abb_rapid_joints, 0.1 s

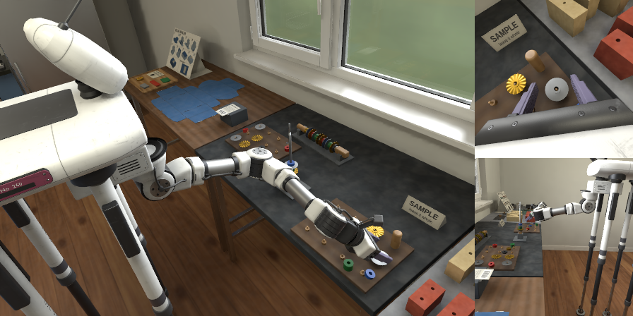R joints -4 74 88 99 149 83 -76, 743 -427 65, 67 -24 -71, -34 -94 0, 64. Torso joints 689. Base. Camera 167 -838 902, 31 75 -58, 88 -47 -13
MoveAbsJ [-3.6,74.5,88.0,99.0,148.7,82.6,-76.1], vmax, fine, tool0;
g_MoveTo 64.2;
Set_torso [689.1];
Set_base [0.0,0.0,0.0];

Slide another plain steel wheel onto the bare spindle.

MoveAbsJ [-3.7,74.3,88.2,98.9,149.0,82.3,-76.1], vmax, fine, tool0;
Set_base [0.0,-0.2,0.0];
